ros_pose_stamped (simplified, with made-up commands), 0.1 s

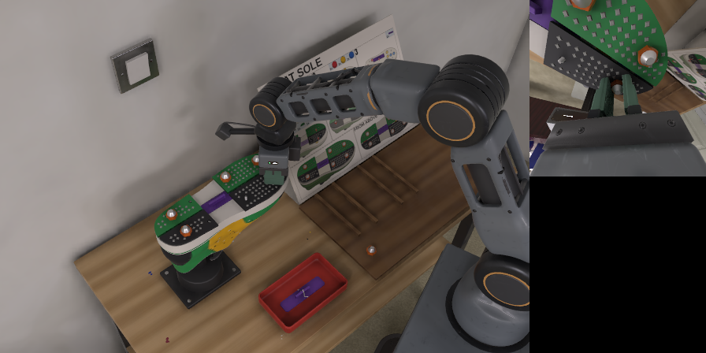R 524 -16 225, 0 0 -100, 45 -89 0, 18. Camera 141 633 1118, 34 -54 -77, -85 -52 -1
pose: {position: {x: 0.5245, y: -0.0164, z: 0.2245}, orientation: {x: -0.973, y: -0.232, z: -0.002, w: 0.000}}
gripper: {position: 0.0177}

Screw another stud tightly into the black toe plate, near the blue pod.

pose: {position: {x: 0.5247, y: -0.0162, z: 0.2247}, orientation: {x: -0.973, y: -0.231, z: -0.003, w: 0.001}}
gripper: {position: 0.0297}
